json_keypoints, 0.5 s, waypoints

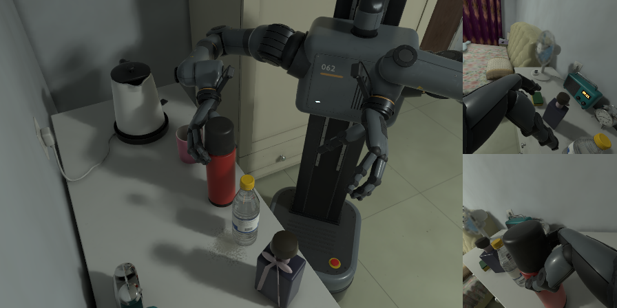R 403 -277 177, 44 68 -58, 84 -54 1, 65, tips 18 6 124, 27 87 125, 6 88 124, -16 82 121. L 467 2 270, 45 -59 -67, -78 -63 3, 96, tips 17 13 122, 29 -105 124, 6 -107 125, -18 -107 121. Camera 1028 -38 809, -68 -23 -69, -32 95 0
{"right": {"points": [350.0, -359.2, 246.5, 367.4, -254.5, 176.2, 439.0, -300.2, 177.2], "thumb": [18.3, 5.9, 123.5], "index": [27.2, 87.0, 124.6], "middle": [5.6, 87.6, 124.4], "ring": [-15.7, 82.1, 120.9]}, "left": {"points": [413.2, 73.2, 350.5, 422.1, -34.2, 272.0, 512.4, 38.6, 268.5], "thumb": [17.0, 12.8, 121.9], "index": [28.9, -104.8, 123.9], "middle": [5.6, -107.2, 124.7], "ring": [-18.0, -106.9, 121.3]}}

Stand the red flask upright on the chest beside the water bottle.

{"right": {"points": [351.4, -359.6, 245.5, 366.3, -253.6, 175.1, 442.1, -301.9, 175.7], "thumb": [18.6, 3.9, 123.5], "index": [27.3, 89.7, 125.0], "middle": [5.6, 90.6, 124.6], "ring": [-15.8, 84.8, 120.9]}, "left": {"points": [413.8, 72.7, 350.4, 422.7, -34.6, 271.8, 513.0, 38.2, 268.3], "thumb": [16.9, 12.8, 121.9], "index": [29.4, -106.4, 124.0], "middle": [5.6, -107.4, 124.7], "ring": [-18.3, -106.3, 121.4]}}
